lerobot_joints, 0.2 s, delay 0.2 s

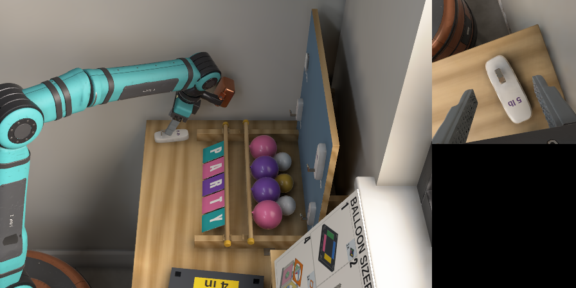R joints -20 9 100 16 88 40, 613 267 867, -38 16 -91, 40 92 -1, 65. Camera 298 -1176 2358, 20 65 -73, 96 -29 1
{"j1.pos": -20.0, "j2.pos": 9.5, "j3.pos": 100.4, "j4.pos": 16.1, "j5.pos": 88.1, "j6.pos": 40.5, "grip.pos": 59}

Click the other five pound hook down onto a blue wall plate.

{"j1.pos": -20.0, "j2.pos": 10.8, "j3.pos": 103.6, "j4.pos": 16.1, "j5.pos": 83.7, "j6.pos": 39.2, "grip.pos": 59}
